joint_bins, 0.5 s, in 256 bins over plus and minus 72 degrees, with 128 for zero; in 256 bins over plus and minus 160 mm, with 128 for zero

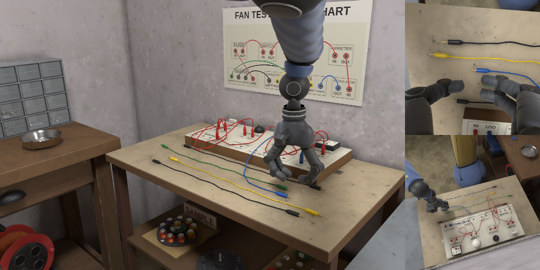R joints 67 57 -87 80 -72 -12 27, 757 -557 52, 0 -3 -100, 11 99 -3, 30, tips 0 -27 159, 15 25 160, -15 26 160. Torso joints 919. Base. Camera -93 -909 496, 75 58 -32, 60 -80 -4

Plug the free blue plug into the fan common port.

124 128 125 129 135 127 126 50 128 128 128 128 128 128 128 128 128 128 128 128 128
